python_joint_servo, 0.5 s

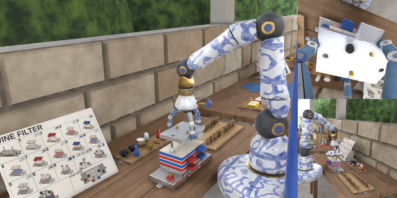R joints -42 -2 -28 125 -1 57 -64, 370 76 180, 0 0 -100, 20 98 0, 124, tips 0 -70 148, 62 36 147, -60 35 147. Torso joints 481. Base. Camera -229 998 630, 63 -73 -28, -77 -64 -5
arm.servo_j([-0.737, -0.028, -0.485, 2.176, -0.021, 0.988, -1.110])
arm.gripper.move(0.124)
arm.move_thumb(0.000, -0.070, 0.148)
arm.move_index(0.062, 0.036, 0.147)
arm.move_middle(-0.060, 0.035, 0.147)
torso.move(0.481)
base.move(0.000, 0.000, 0.000)

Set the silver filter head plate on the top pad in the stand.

arm.servo_j([-0.728, -0.005, -0.493, 2.172, -0.001, 0.974, -1.134])
arm.gripper.move(0.110)
arm.move_thumb(0.000, -0.024, 0.145)
arm.move_index(-0.002, 0.000, 0.132)
arm.move_middle(0.002, 0.003, 0.132)
